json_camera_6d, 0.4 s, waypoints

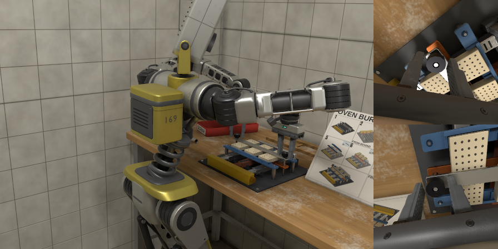R 371 107 1421, -3 96 29, -66 -24 71, 37. L 215 42 1614, -4 96 29, 98 10 -19, 37. Base. Camera 602, 3 -96 -29
{"right": {"position": [0.371, 0.107, 1.421], "rotation": [-0.752, 0.167, -0.637, -0.658, -0.241, 0.714], "gripper": 0.037}, "left": {"position": [0.215, 0.042, 1.614], "rotation": [0.212, -0.280, 0.936, 0.977, 0.096, -0.193], "gripper": 0.037}, "base": [0.000, 0.000, 0.000]}

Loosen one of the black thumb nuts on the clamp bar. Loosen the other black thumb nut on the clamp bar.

{"right": {"position": [0.371, 0.107, 1.421], "rotation": [-0.985, -0.084, 0.149, 0.167, -0.284, 0.944], "gripper": 0.037}, "left": {"position": [0.215, 0.042, 1.614], "rotation": [0.891, -0.103, 0.443, 0.454, 0.279, -0.847], "gripper": 0.037}, "base": [0.000, 0.000, 0.000]}
